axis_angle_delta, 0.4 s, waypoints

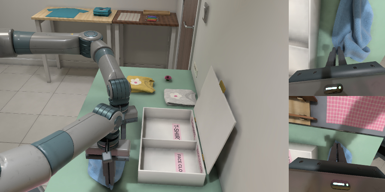R 640 -163 40, 0 0 -100, -100 1 0, 4. L 651 36 15, 0 0 -100, -94 -33 0, 10. Base. Camera 747 -707 723, -1 84 -54, 100 3 4

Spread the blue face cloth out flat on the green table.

right position: 0.0 0.0 0.0; rotation: -0.18 0.14 0.97 0.2; gripper: 0.0
left position: 0.0 0.1 -0.4; rotation: -0.12 0.99 -0.06 0.1; gripper: 0.7
base: 0.0 0.0 0.0
